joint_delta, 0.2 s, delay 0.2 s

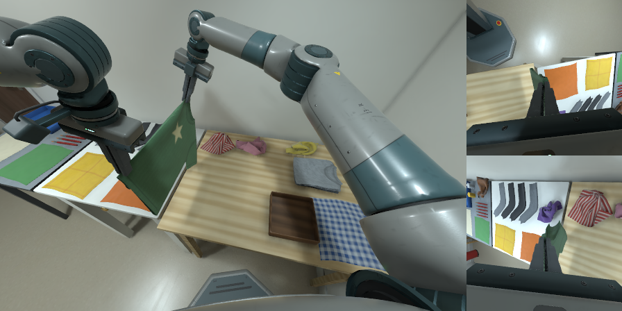R joints 100 2 -86 52 104 -76 68, 769 118 351, 13 40 -91, -28 -86 -42, 4. L joints 119 44 -93 137 -68 101 -107, 408 238 352, 9 25 -97, 30 92 26, 4. Torso joints 736. Base. Camera 136 -7 661, 68 -8 -73, -11 -99 0

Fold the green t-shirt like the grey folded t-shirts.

R496510499515497504504501 L496491499503497496511499
